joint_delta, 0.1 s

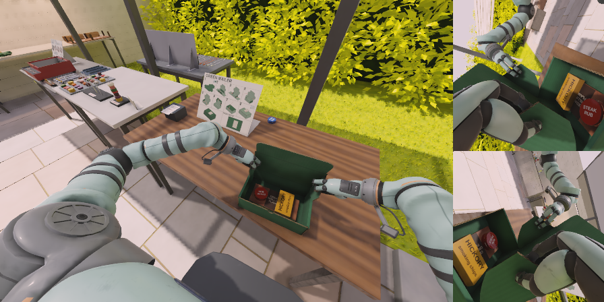R joints 29 37 -17 113 101 -83 -34, 449 -112 178, 38 25 -89, -8 97 24, 0, tips 13 34 103, 18 44 103, 3 46 104. L joints 40 57 -39 112 107 -56 -44, 453 117 178, 37 -26 -89, 11 97 -24, 0, tips 15 -34 103, 19 -45 103, 3 -46 103. Torso joints 291. Base. Head 26 42. Camera 106 36 621, 61 32 -72, 43 -90 -3

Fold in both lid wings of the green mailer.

R425469518553427527424500t498507497i499491495m500499500 L431506509557396573457500t498491496i498510496m500500500 T499 B500500500
